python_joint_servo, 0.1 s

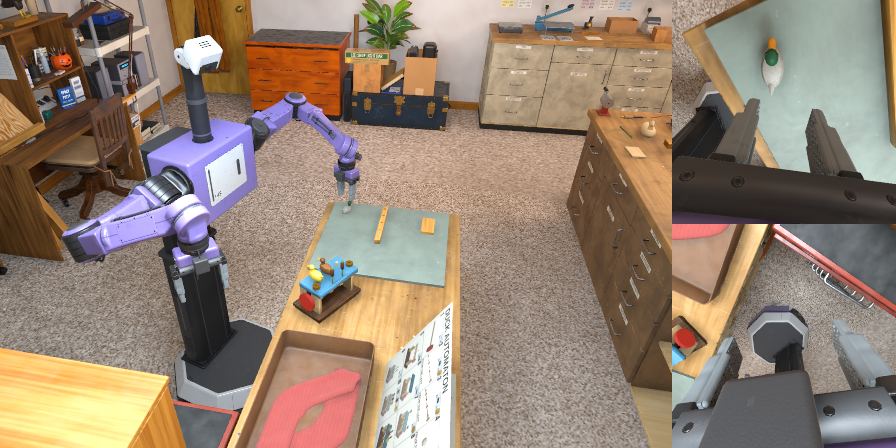R joints 145 85 58 99 -22 -147 109, 418 -481 334, 0 0 -100, -57 -82 0, 94. L joints 52 96 116 124 -65 -94 -50, 377 404 113, 0 0 -100, 95 -30 0, 48. Torso joints 800. Base. Camera 1115 -1151 1130, -37 74 -56, 89 45 -1
right.servo_j([2.535, 1.476, 1.021, 1.729, -0.377, -2.569, 1.903])
right.gripper.move(0.094)
left.servo_j([0.912, 1.671, 2.032, 2.160, -1.136, -1.645, -0.872])
left.gripper.move(0.048)
torso.move(0.800)
base.move(0.000, 0.000, 0.000)

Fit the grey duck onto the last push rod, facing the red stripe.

right.servo_j([2.534, 1.475, 1.021, 1.728, -0.378, -2.568, 1.902])
left.servo_j([0.894, 1.734, 1.964, 2.116, -1.184, -1.524, -0.905])
